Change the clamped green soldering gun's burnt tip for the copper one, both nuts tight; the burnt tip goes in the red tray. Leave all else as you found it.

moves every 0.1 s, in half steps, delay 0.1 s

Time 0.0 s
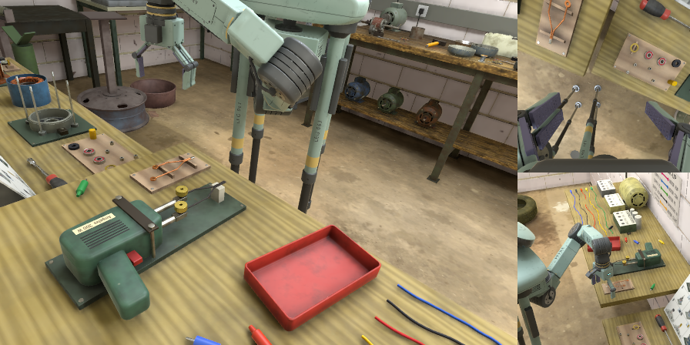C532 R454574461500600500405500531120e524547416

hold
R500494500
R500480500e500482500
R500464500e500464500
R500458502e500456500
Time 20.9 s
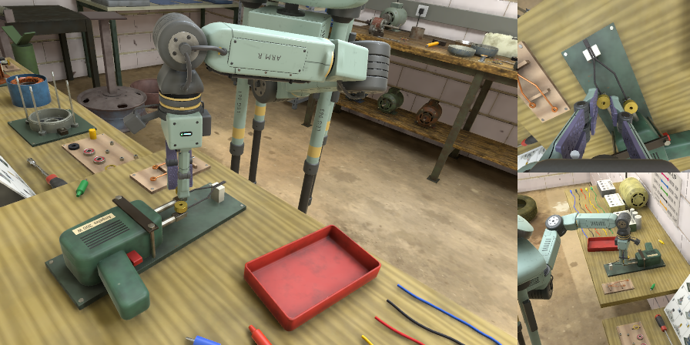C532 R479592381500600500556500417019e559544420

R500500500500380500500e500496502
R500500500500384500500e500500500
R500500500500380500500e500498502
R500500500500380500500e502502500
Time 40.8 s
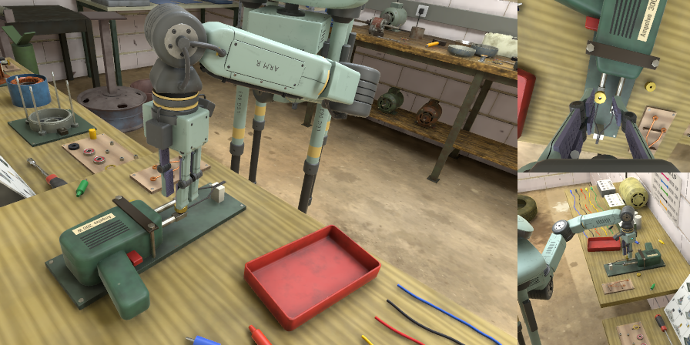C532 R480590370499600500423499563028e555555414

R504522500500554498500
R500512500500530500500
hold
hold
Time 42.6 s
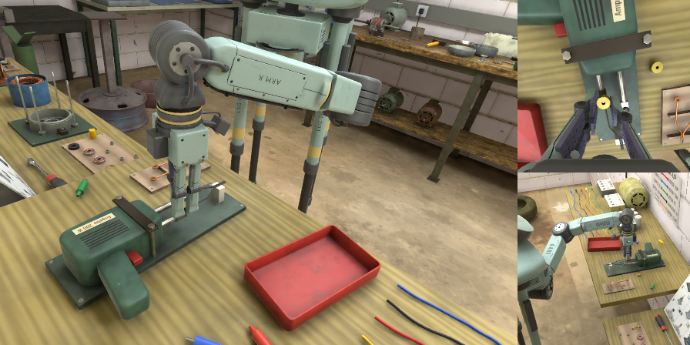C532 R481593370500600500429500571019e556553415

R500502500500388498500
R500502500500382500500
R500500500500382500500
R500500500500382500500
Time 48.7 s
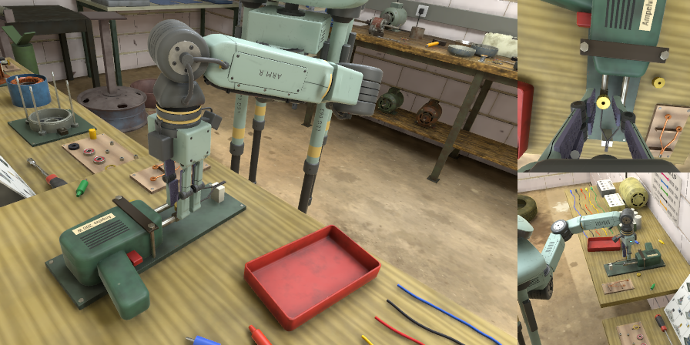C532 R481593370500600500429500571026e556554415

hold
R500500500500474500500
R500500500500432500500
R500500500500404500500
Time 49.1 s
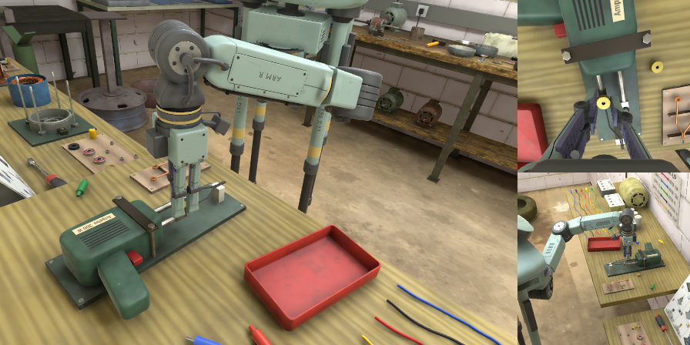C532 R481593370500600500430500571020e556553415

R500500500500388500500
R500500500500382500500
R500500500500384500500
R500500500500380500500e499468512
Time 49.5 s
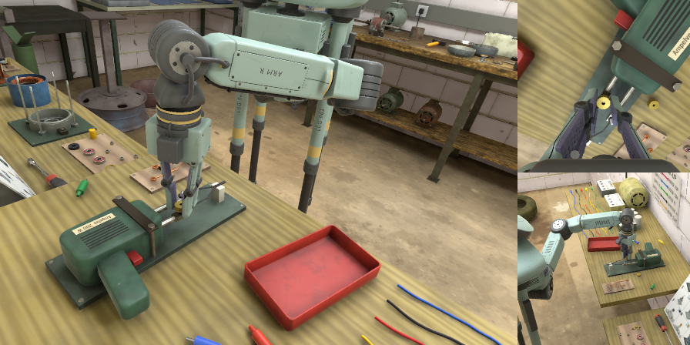C532 R481593370500600500400500496019e556549417

R500500500500384500500
R500500500500380500500
R500500500500382500500e498488504
R500500500500384500500e500498500
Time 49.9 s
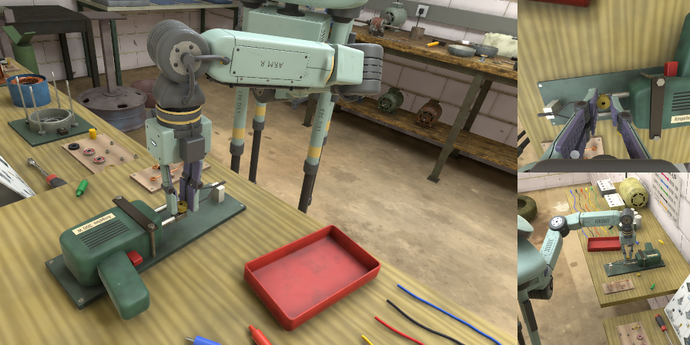C532 R481593370500600500441500419019e556543419

R500500500500384500500e500498502
R500500500500382500500e502504500
R500500500500382500500
R500500500500380500500e502504498
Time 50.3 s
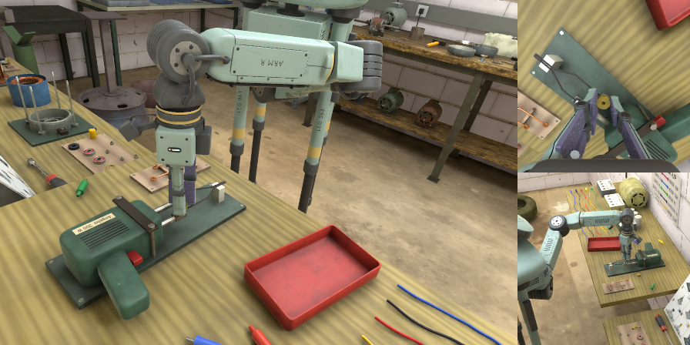C532 R481593369500600500525500403019e556543419

R500500500500382500500
R500500500500382500500e500498502
R500500500500380500500e500504500
R500500500500382500500e500498502
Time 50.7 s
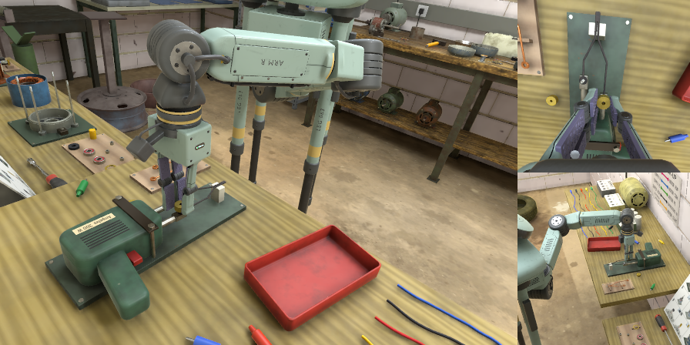C532 R481593370500600500591500459019e556543419

R500500500500382500500e502504498
R500500500500382500500
R500500500500382500500e500504498
R500500500500382500500e500504498
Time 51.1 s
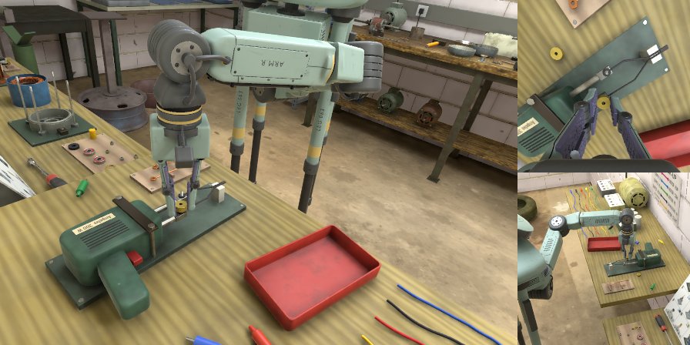C532 R481593370500600500589500546019e556543419

R500500500500382500500e500496502
R500500500500382500500e500500500
R500500500500386500500
R500500500500396500500
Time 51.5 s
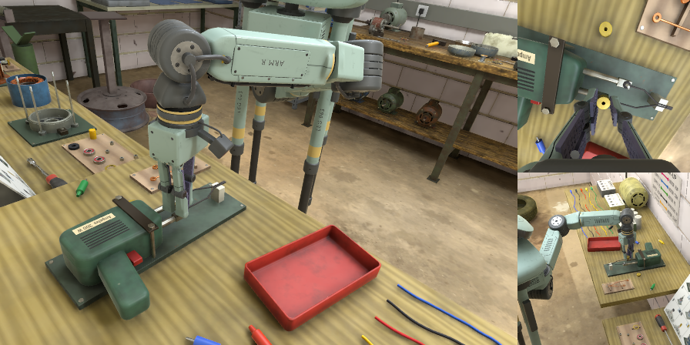C532 R481593370500600500521500598019e556542419

R500500500500414500500e496482506
R500500500500444500500
R500500500500474500510
R500500500500490500507
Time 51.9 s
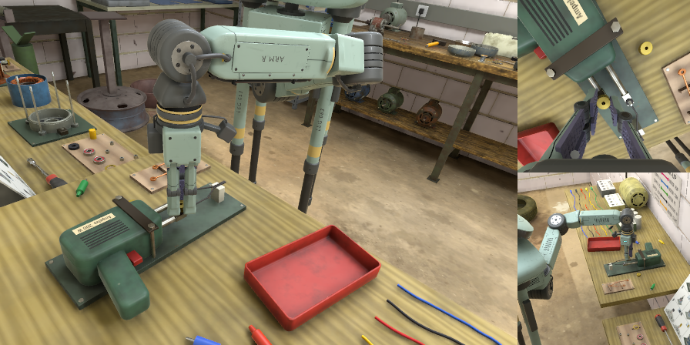C532 R481593370500600500467500594019e555540421

hold
hold
hold
hold
R500500500500536500500
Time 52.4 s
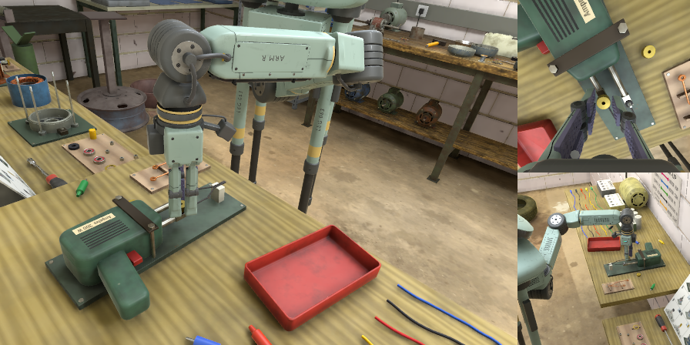C532 R481593370500600500465500594026e555539421

R500500500500574500500
R500500500500596500500
R500500500500610498500
R500500500500618500500
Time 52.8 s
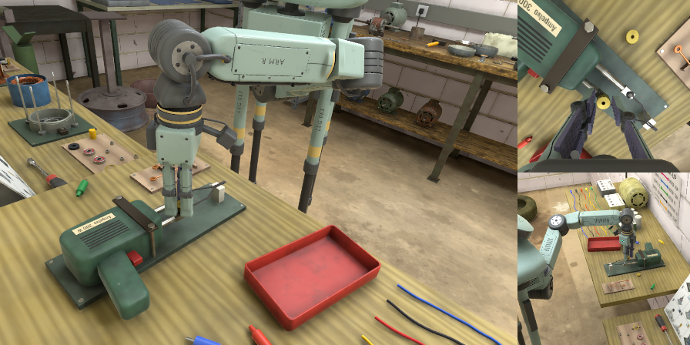C532 R481593370500600500522500598026e556544419

R500500500500618500500
R502500500500620500500
R500500500500618500500e499530488
R500500500500618500500
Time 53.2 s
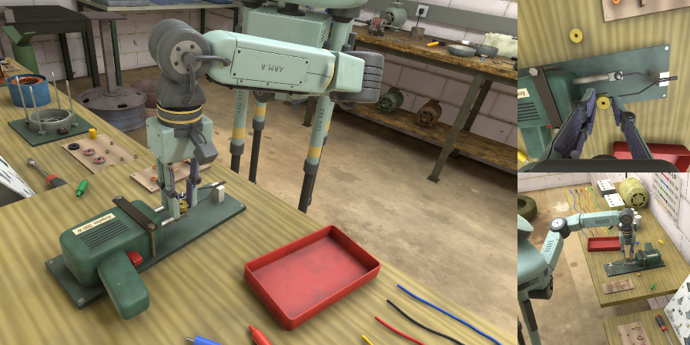C532 R481593370500600500590500544026e556550416

R500500498500618500500
R500500500500618500500e498510496
R500502500500620500500e500496502
R500500500500620500500
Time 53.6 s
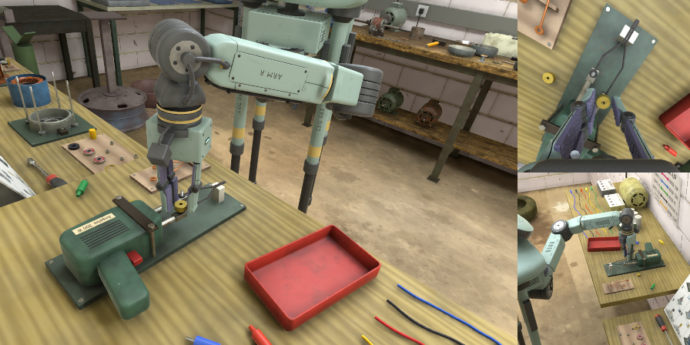C532 R481593370500600500591500458026e556552416

R500498500500618500500
R500500500500618500500e500496502
R500502498500616500500
R500500500500618500500
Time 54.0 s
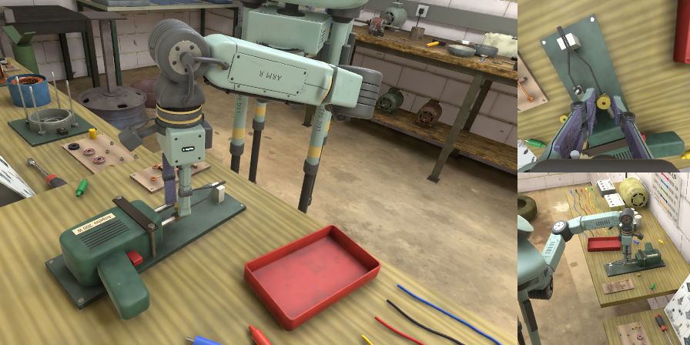C532 R481593369500600500525500403026e556553415

R498500500500620500500e500494502
R498500500500618500500e500486504
R500498500500620500500
R500502500500616500500e502502500
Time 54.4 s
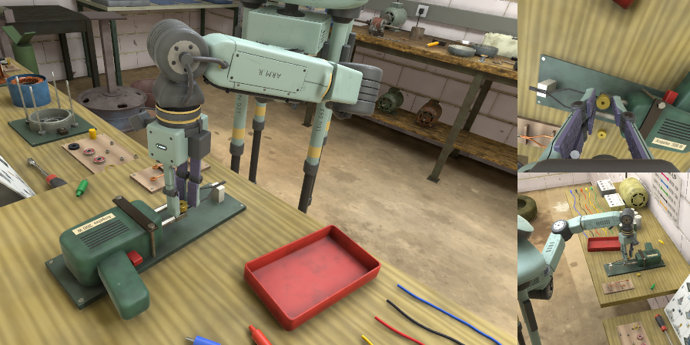C532 R481592370500600500440500420026e556553415

R500502500500618500500e502492504
R500498500500618500500
R500498500500620500500e498508496
R500502500502620500500e500494502
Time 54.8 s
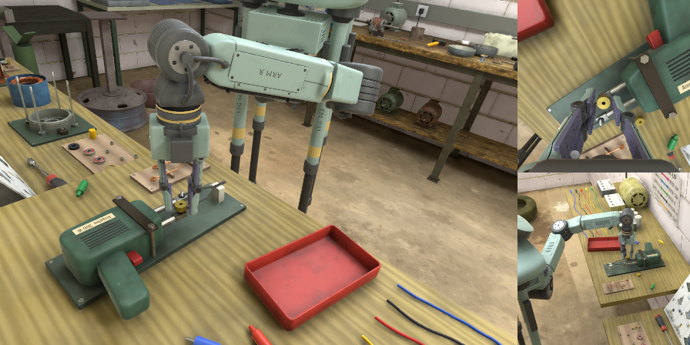C532 R481593370500600500400500496026e556553415

R500500502500618500500
R500498502500604500500
R500500500500584500486
R500502498500554500500
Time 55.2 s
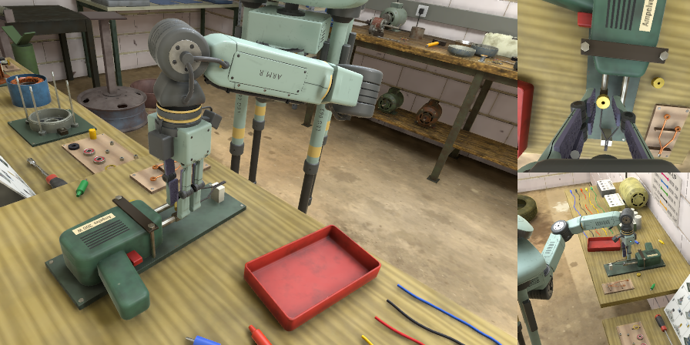C532 R481593370500600500430500571026e556555415

hold
R500500500500474500500
R500500500500434500500
R500500500500404500500
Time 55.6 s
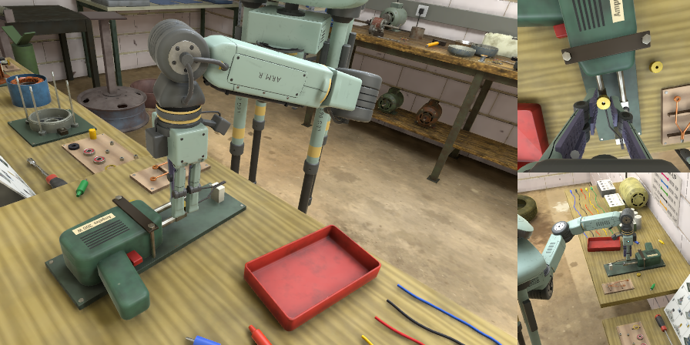C532 R481593370500600500430500571020e556554415

R500500500500388500500
R500500500500384500500
R500500500500380500500
R500500500500382500500e499468512
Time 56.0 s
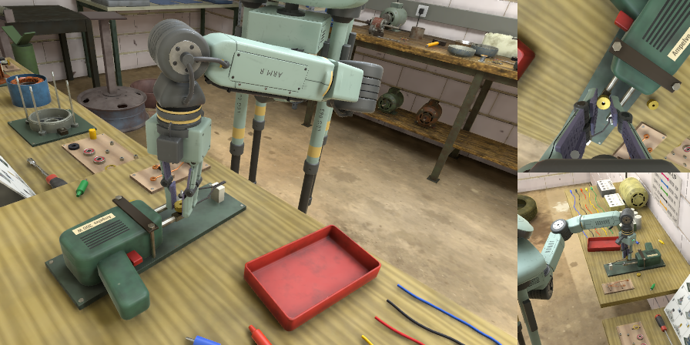C532 R481593369500600500400500497019e556550416

R500500500500380500500
R500500500500384500500
R500500500500384500500
R500500500500384500500e498494500
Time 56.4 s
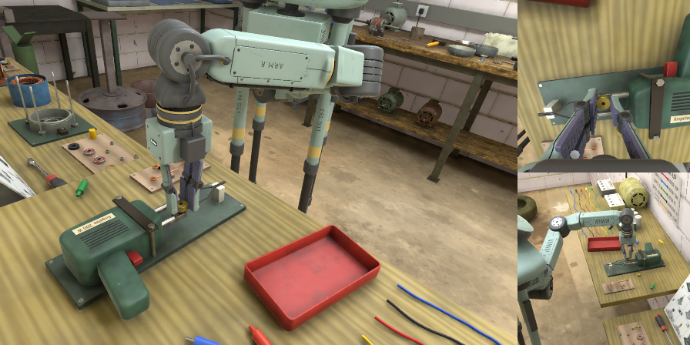C532 R481593369500600500441500419019e556543419

R500500500500382500500
R500500500500380500500e500504498
R500500500500380500500e500506498
R500498500500382500500e498502498
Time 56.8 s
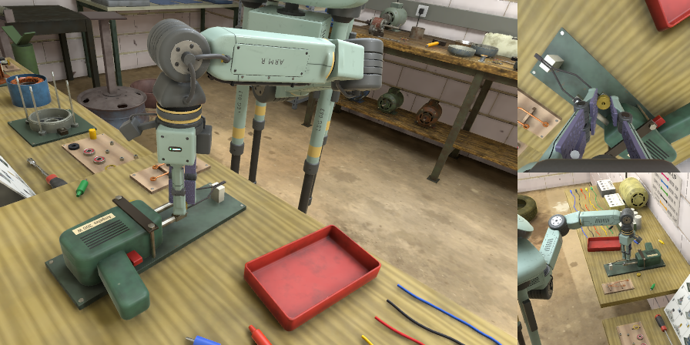C532 R481593370500600500525500403019e556543419

R500498500500380500500e500502498
R500498500500382500500
R500498500500380500500e500500500
R500498500500382500500
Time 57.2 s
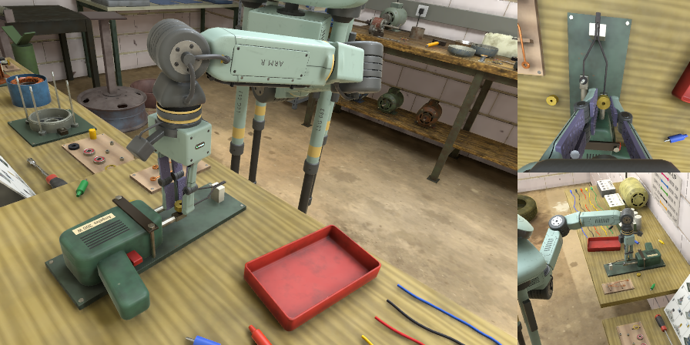C532 R481593370500600500591500460019e556543419

R500498500500384500500e500502500
R500498500498380500500e500504498
R500498500500380500500e500500500
R500498500500384500500e500502498
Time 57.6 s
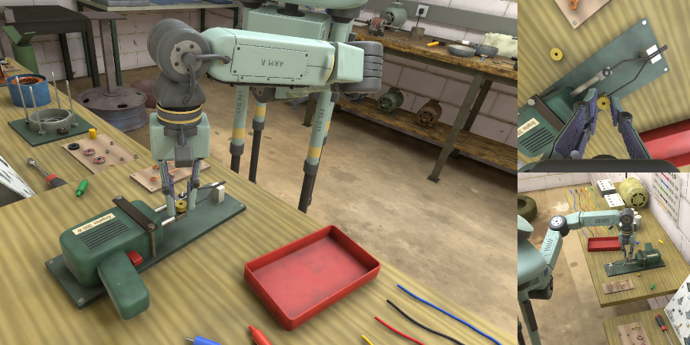C532 R481593370500600500589500546019e556543419

R500498500500382500500
R500498500500382500500e498498500
R500498500500384498500e498502498
R500498500500396498500
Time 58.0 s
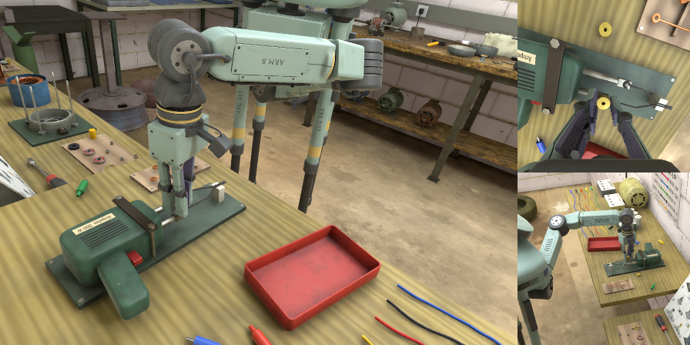C532 R481593370500600500521500598019e556543419

R500498500500412500500
R500498500500444500500
R500498500500474500510
R500498500500492500507
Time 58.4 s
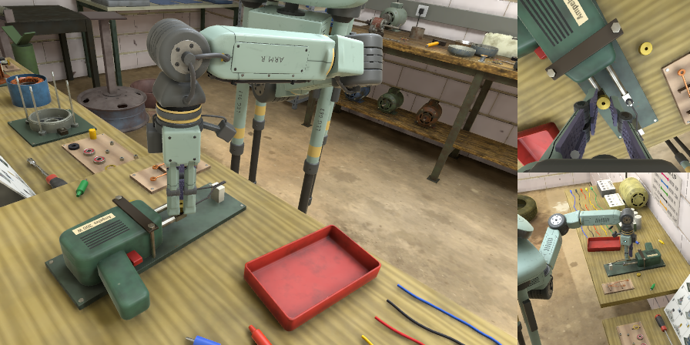C532 R481593370500600500467500594019e555540420

hold
hold
hold
hold
R502502500500534500500
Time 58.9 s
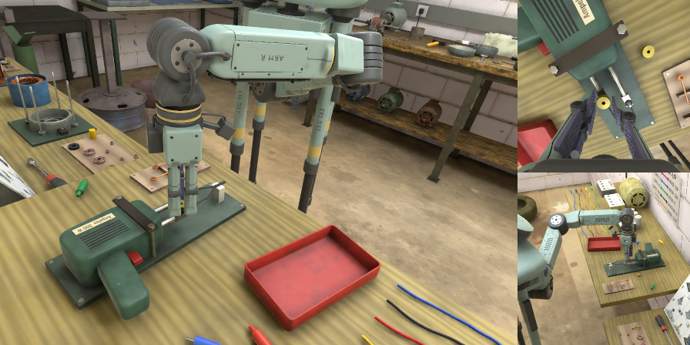C532 R481592370500600500466500594027e555540420

R502502500500572500500
R500502500500598500500
R500500500500612500500
R500502500500618500500e503534488
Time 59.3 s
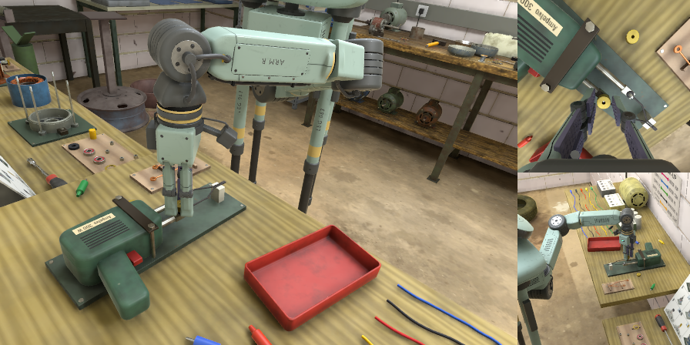C532 R481593370500600500521500598027e556545418

R500500500500618500500
R500500500500620500500
R500500500500618500500
R500500500500616500500
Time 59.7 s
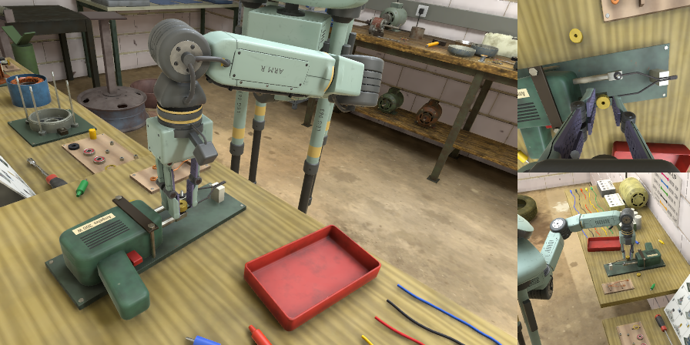C532 R481593370500600500589500545027e556551416

R500500500500620500500
R500500500500618500500e500500500
R500502500500618500500
R500500500500618500500
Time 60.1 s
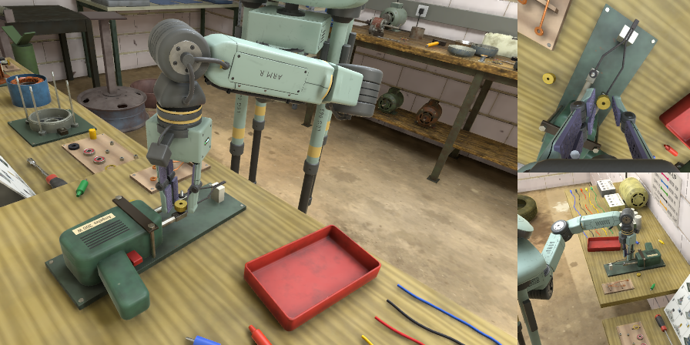C532 R481593370500600500591500458027e556553415

R500500498500618500500e500500500
R500500498500616500500e500488504
R500498500500620500500
R500500500500618500500e502504500
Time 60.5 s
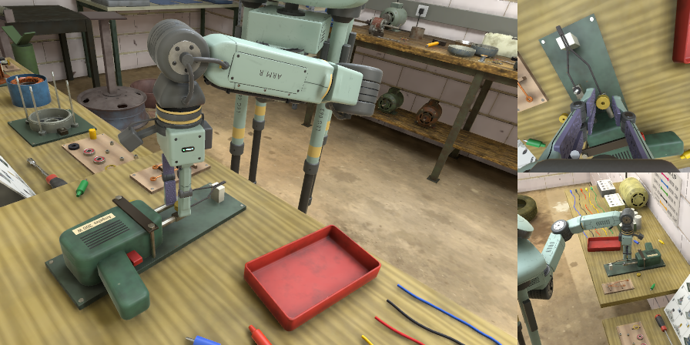C532 R481593369500600500525500403027e556553415

R500502500500618500500e502494504
R500500500500620500500
R500500500500620500500e500504498
R500500500500620500500e500492502
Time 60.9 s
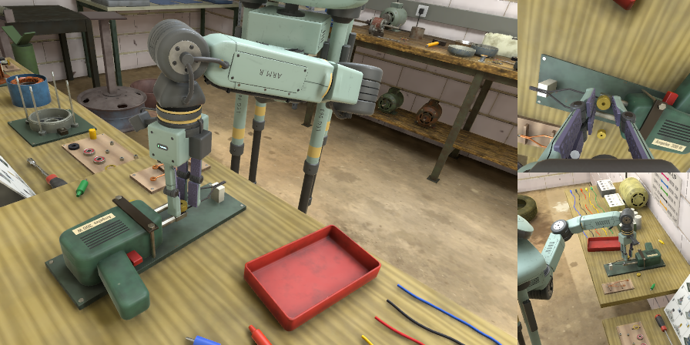C532 R481593369500600500439500421027e556553415

R500500500500616500500
R500500502500620500500
R498500500502618500500e500494502
R498500500500618500500
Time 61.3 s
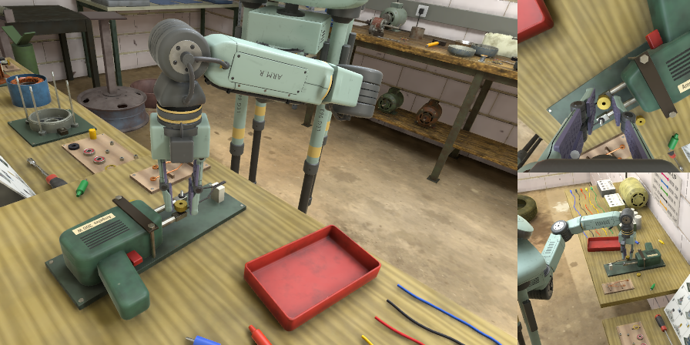C532 R481593370500600500400500497027e556553415

R500498500500616500500
R502502500500602500500
R500500500500586500485
R500500502500554500500
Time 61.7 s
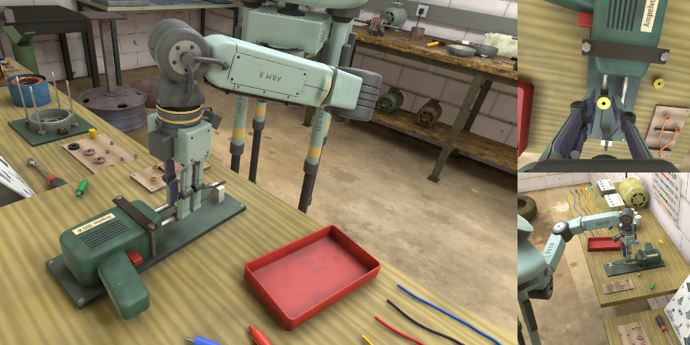C532 R481593369500600500429500571027e556556414

hold
R500500500500474500500
R500500500500434500500e500480506
R500500500500404500500
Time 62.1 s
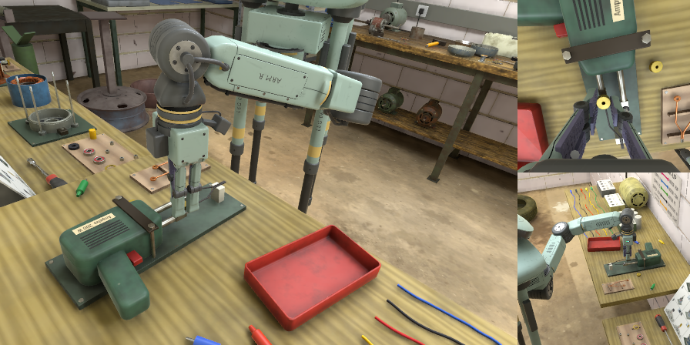C532 R481593370500600500430500571020e556554415

R500500498500390500500
R500500498500384500500
R500500498500380500500
R500500498500382500500
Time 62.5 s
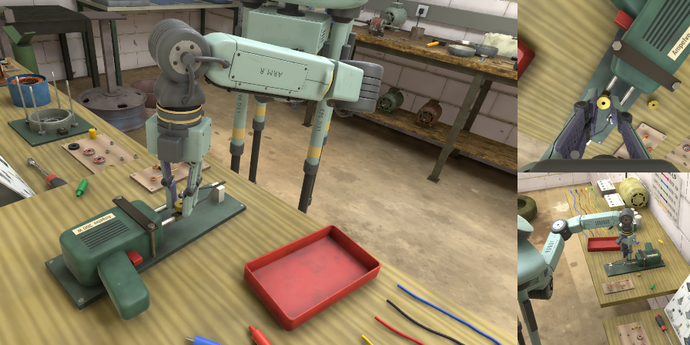C532 R481593370500600500400500496019e556550417

R500500498500380500500
R500500498500382500500
R500500498500384500500
R500500500500384500500e496480506
